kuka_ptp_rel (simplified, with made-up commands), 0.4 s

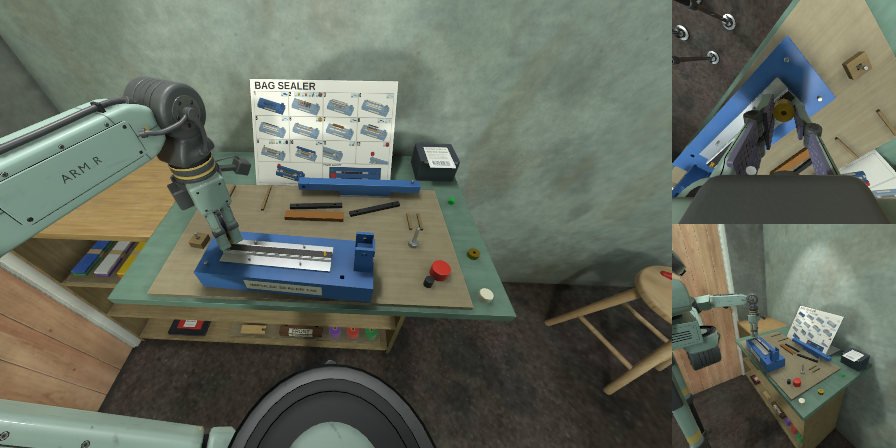R joints -92 112 77 114 -115 -92 -154, 587 205 131, 0 0 -100, 78 62 0, 25. Torso joints 610. Base. Camera 236 -3 520, 69 -2 -73, -4 -100 0

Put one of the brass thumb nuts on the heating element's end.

PTP_REL {A1 -0.13, A2 -0.64, A3 0.81, A4 0.28, A5 0.60, A6 0.56, A7 -0.69}
GRIP(20.2)
